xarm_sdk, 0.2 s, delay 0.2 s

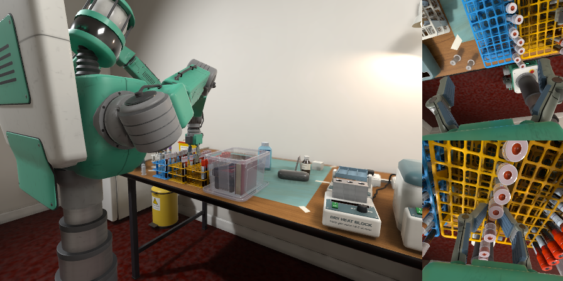R 559 53 849, 0 0 -100, 1 -100 0, 19. L 512 219 948, 0 0 -100, 0 -100 0, 116. Base. Camera -270 -650 1099, 80 58 -14, 59 -81 1
right.set_servo_cartesian([558.6, 53.1, 848.9, -179.9, 0.0, 0.5])
right.set_gripper_position(137)
left.set_servo_cartesian([512.5, 219.5, 948.1, 180.0, 0.1, 0.0])
left.set_gripper_position(850)
base.move(0.0, 0.0, 0.0)

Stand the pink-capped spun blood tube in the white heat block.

right.set_servo_cartesian([558.1, 52.7, 852.2, -179.9, 0.0, 0.5])
right.set_gripper_position(67)
left.set_servo_cartesian([512.4, 219.5, 948.1, 180.0, 0.1, 0.0])
base.move(0.0, -0.1, 0.0)
